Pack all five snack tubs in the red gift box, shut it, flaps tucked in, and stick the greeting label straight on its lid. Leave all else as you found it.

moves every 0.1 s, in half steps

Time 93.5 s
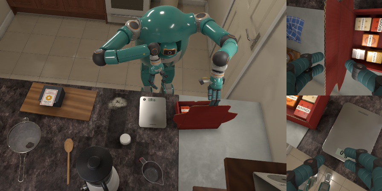C558 R538790454519591463412500453032t500475646i512524647m488524647e454751470 L601751406501591459496542591036t500527645i512474647m488474647e631733489

hold
hold
L502502499
hold
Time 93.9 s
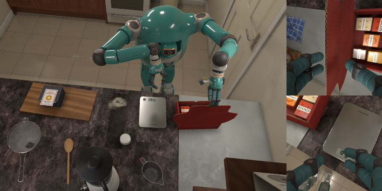C558 R538790454519591463412500453032t500475646i512524647m488524647e454751470 L601751406502591458495542591036t500527645i512474646m488474647e631733489

L501508494t500496500i500505500m500505500
L501522486500498500500
R500500500 L501532480t500496500m500505500
L501534480t500496500i500504500m500504500
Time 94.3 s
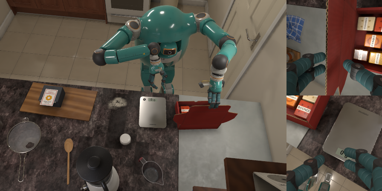C558 R538790454519591463412500453032t500475646i512524647m488524647e454751470 L601756403502591458495542591028t500523645i512478646m488479647e630735488

L502526484t500498500i500502500m500502500
L502512492t500493498i500506498m500506498
Lt500499500i500501500m500502500
Lt500494499i500505499m500505499
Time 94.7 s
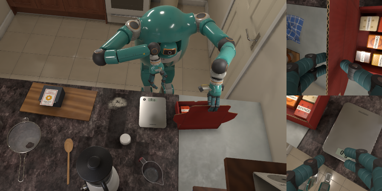C558 R538790454519591463412500453032t500475646i512524647m488524647e454751470 L601759401502591458495542591018t500518644i512483646m488483646e629737487

Lt500498501i500502501m500503501
Lt500498501i500503501m500503501
Lt500498501i500503501m500503501
Lt500497500i500504500m500505500
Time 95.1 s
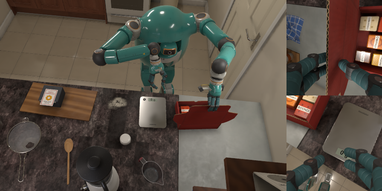C558 R538790454519591463412500453032t500475646i512524647m488524647e454751470 L601759401502591458495542591012t500515645i512486647m488487647e629737487

Lt500496500i500505500m500505500
Lt500496500i500505500m500505500
Lt500496501i500505500m500505500
Lt500496501i500505500m500505500
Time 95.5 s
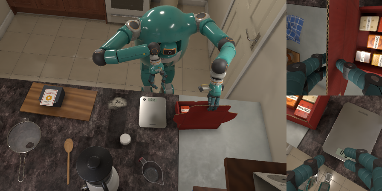C558 R538790454519591463412500453032t500475646i512524647m488524647e454751470 L601759401502591458495542591002t500511646i512491647m488492647e629737487

Lt500501500i500505500m500502500
Lt500494497i500504498m500505497
Lt500488494i500508496m500510495
Lt500482491i500511494m500513494
Lm500512494
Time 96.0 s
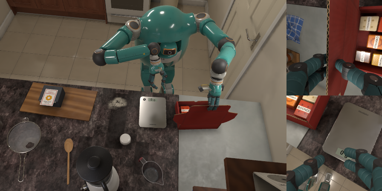C558 R538790454519591463412500453032t500475646i512524647m488524647e454751470 L601759401502591458495542591000t500509645i512493646m488494646e629737487

Li500511494m500513494
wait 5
L500498500
hold
hold
L499498504488500499500e536502511
L500500508474500498500
